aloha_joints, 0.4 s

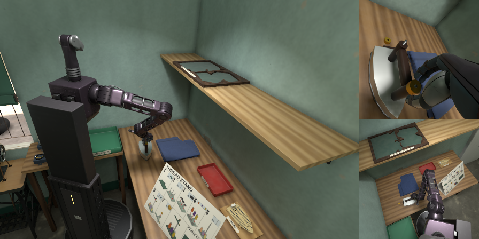R joints 55 73 -124 124 -14 -61 121, 299 -289 138, 0 0 -100, 97 -26 0, 33, tips 13 16 105, 20 62 106, 5 62 105, -8 34 56, -18 33 50. Torso joints 875. Base. Camera -794 -709 1048, 84 15 -51, 22 -97 8
[0.965, 1.266, -2.168, 2.168, -0.238, -1.063, 2.113, 0.41, 0.013, 0.016, 0.105, 0.020, 0.062, 0.106, 0.005, 0.062, 0.105, -0.008, 0.034, 0.056, -0.018, 0.033, 0.050, 0.875, 0.000, 0.000, 0.000]

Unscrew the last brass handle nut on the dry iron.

[0.965, 1.266, -2.167, 2.168, -0.238, -1.063, 2.112, 0.27, 0.013, 0.023, 0.105, 0.020, 0.057, 0.105, 0.005, 0.057, 0.105, -0.008, 0.034, 0.056, -0.018, 0.033, 0.051, 0.875, 0.000, 0.000, 0.000]
